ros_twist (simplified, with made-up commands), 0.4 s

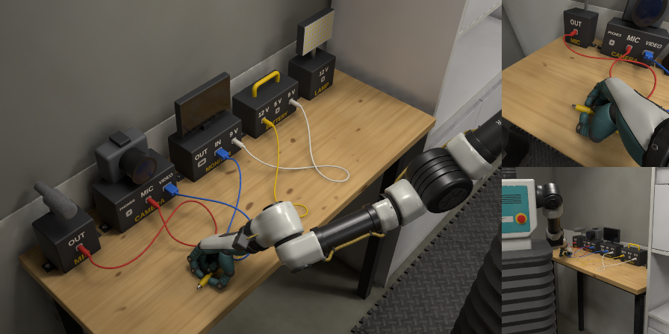R 663 -345 -3, 43 23 -87, 49 -87 1, 5, tips 18 32 106, 18 62 108, 6 43 74, -10 40 66, -21 39 60. Base. Camera 881 344 1018, -30 -65 -69, -91 41 1

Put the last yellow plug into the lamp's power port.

twist: {linear: {x: 0.000, y: 0.000, z: 0.000}, angular: {x: 0.00, y: 0.00, z: 0.00}}
gripper: {position: 0.000}
thumb: {thumb_x: 0.001, thumb_y: 0.007, thumb_z: 0.002}
index: {index_x: 0.001, index_y: -0.006, index_z: 0.000}
middle: {middle_x: 0.000, middle_y: 0.000, middle_z: 0.000}
ring: {ring_x: 0.000, ring_y: 0.000, ring_z: 0.000}
little: {little_x: 0.000, little_y: 0.000, little_z: 0.000}
cmd_vel: {linear: {x: 0.000, y: 0.000}, angular: {z: 0.000}}
